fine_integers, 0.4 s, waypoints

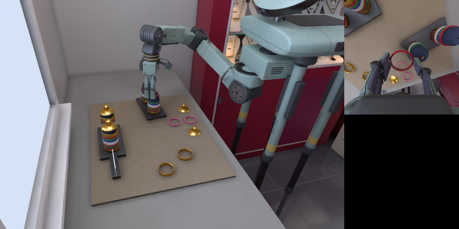R 644 -68 170, 1 1 -100, -39 -92 -1, 58. Base. Camera 811 860 691, -23 -79 -56, -97 25 4
64425,-6797,17000,-30726,6239,-75,5762,0,0,0

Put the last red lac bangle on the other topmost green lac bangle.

62420,-12155,16590,-30795,5948,11,4807,2,1,0
